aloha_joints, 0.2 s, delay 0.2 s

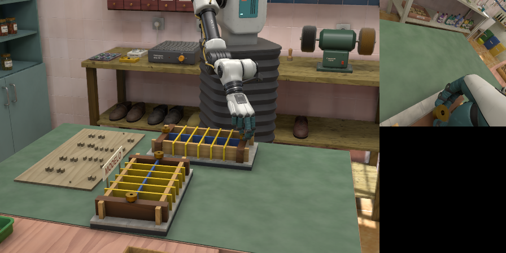R joints 36 0 68 3 -66 -4, 635 -224 84, 0 0 -100, 100 7 0, 19, tips 13 30 124, 24 62 125, 6 67 126, -10 43 56, -22 42 51. Torso joints 441. Base. Camera 2013 -785 640, -91 25 -34, 26 97 0
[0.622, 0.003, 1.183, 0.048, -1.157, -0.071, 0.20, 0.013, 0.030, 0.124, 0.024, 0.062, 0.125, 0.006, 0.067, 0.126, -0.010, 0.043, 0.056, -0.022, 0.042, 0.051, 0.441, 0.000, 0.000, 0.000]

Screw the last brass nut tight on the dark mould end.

[0.615, -0.020, 1.179, -0.043, -1.144, 0.043, 0.04, 0.023, 0.054, 0.115, 0.022, 0.052, 0.122, 0.006, 0.051, 0.120, -0.010, 0.044, 0.056, -0.021, 0.041, 0.051, 0.441, 0.000, 0.000, 0.000]
